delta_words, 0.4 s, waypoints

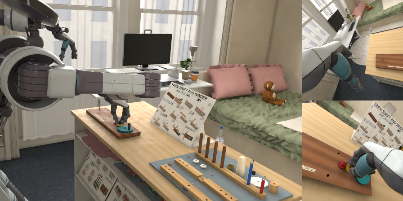R -144 694 1811, 0 100 0, 90 0 44, 8, tips 21 44 153, 34 73 155, 9 72 155. L -502 373 2027, 0 100 0, -38 0 -93, 119, tips 21 14 152, 30 -130 154, 6 -130 154. Base. Camera 755, 2 29 96, 100 -7 0

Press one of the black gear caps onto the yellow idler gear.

R down 6 close 8t503522492i498489496m499489495 L right 0 B500500500
